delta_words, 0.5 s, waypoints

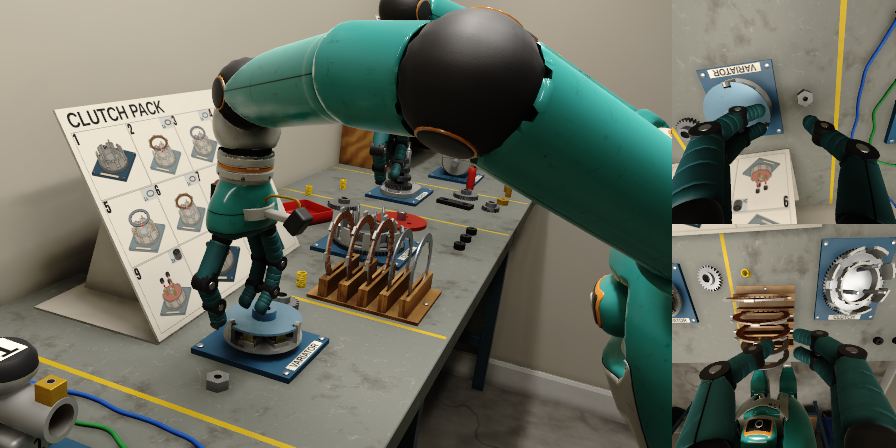R 95 222 990, 0 100 0, 35 0 94, 20, tips 0 -19 145, 12 18 146, -12 18 147. L -79 322 684, 0 100 0, -55 0 -83, 41, tips 0 30 146, 12 -28 147, -12 -27 146. Base. Camera 406, 3 30 95, 100 -10 0

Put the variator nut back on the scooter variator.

R right 0 close 1t500500500i500500500m500500500 L left 13 down 41 near 33 ccw 12 close 1t500499500i500500500m500500500 B500500500
